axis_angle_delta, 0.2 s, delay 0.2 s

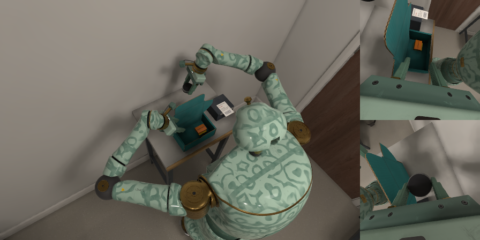R 574 -47 249, 8 33 -94, 97 -24 0, 55. L 430 93 202, -3 -67 -75, -100 4 0, 50. Base. Camera 2 383 1076, 44 -30 -85, -53 -85 3

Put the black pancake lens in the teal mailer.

right position: -5.8 1.6 6.7; rotation: -0.01 0.00 1.00 3.7; gripper: 4.9
left position: 7.5 4.3 2.4; rotation: -0.99 0.05 -0.09 15.6
base: 0.0 0.0 0.0
